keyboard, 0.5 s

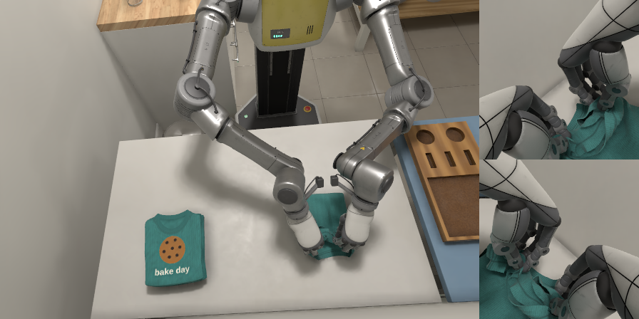R 142 884 166, 9 100 4, 34 0 -94, 0, tips 19 50 130, 22 65 135, 6 63 135, -11 58 132. L 228 884 173, -10 99 2, 17 0 99, 0, tips 19 -52 130, 27 -62 136, 7 -63 136, -11 -56 131. Base. Camera 938, -7 89 44, 100 8 0

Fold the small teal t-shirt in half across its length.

R> d1 f11 s6 thumb -1 -5 5 index 0 3 3 middle 0 2 2 ring 0 1 0 L> f11 s6 e1 thumb -1 5 5 index 0 -3 2 middle 0 -2 1 ring 0 -1 0
